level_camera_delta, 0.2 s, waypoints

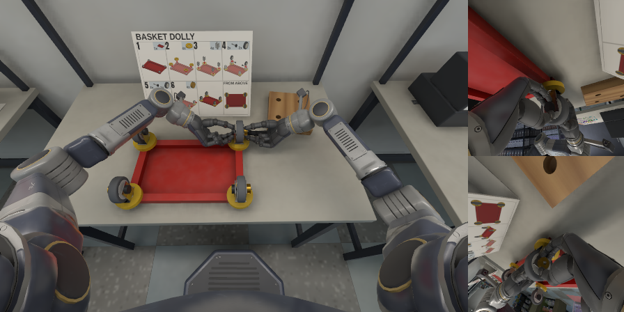R 47 513 431, -100 0 0, 0 99 13, 20, tips 14 29 124, 23 64 124, 6 65 124, -10 40 61, -21 39 55. L -13 513 429, 100 0 0, 0 -97 25, 18, tips 16 -30 124, 24 -63 125, 6 -63 125, -10 -43 56, -22 -41 51. Base. Head 0 57. Camera 599, 0 84 54, 100 0 0

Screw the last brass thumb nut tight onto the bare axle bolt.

R498501499465499500485t503514496i499496499m500492498r500500498l500500498 L500500501527499500485t501484495i499506498m500505498r500500500l500500500 B500500500
